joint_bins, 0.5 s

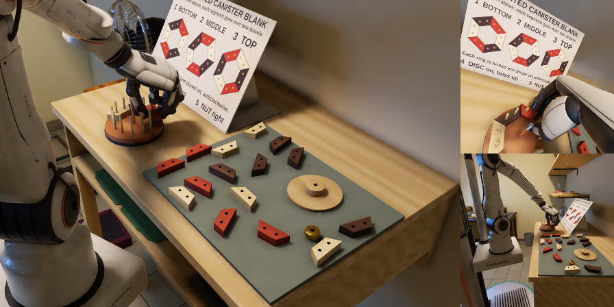R joints -28 -7 131 -60 48 89, 521 138 60, 10 13 -99, 80 -60 0, 22, tips 22 44 177, 34 87 178, 9 87 178, -14 60 80, -31 59 72. Torso joints 428. Base. Camera -276 -559 661, 70 42 -57, 52 -85 2

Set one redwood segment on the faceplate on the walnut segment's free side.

128 131 131 124 123 137 12 126 127 128 128 128 128 128 129 128 128 128 128 128 128 128 128 128 128 128
